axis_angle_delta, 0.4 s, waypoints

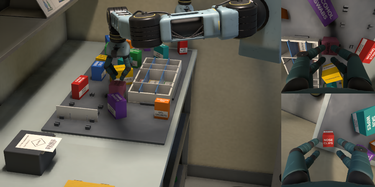R 552 -340 114, 1 0 -100, 72 69 1, 44, tips 19 -30 131, 19 30 131, -19 31 131, -19 -31 131. L 520 220 115, 0 0 -100, 91 42 0, 12, tips 19 14 131, 19 -14 131, -19 -14 131, -19 14 131. Base. Camera -385 1480 810, 48 -75 -45, -84 -54 0

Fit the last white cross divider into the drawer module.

right position: 0.0 0.0 0.0; rotation: -0.98 0.02 -0.18 0.1; gripper: 4.5; thumb: 0.0 -0.1 0.0; index: 0.0 0.1 0.0; middle: 0.0 0.1 0.0; ring: 0.0 -0.1 -0.1
left position: 1.8 11.7 0.1; rotation: 0.01 0.00 1.00 50.6; gripper: 1.3; thumb: 0.0 0.0 0.0; index: 0.0 0.0 0.0; middle: 0.0 0.0 -0.1
base: 0.0 0.0 0.0
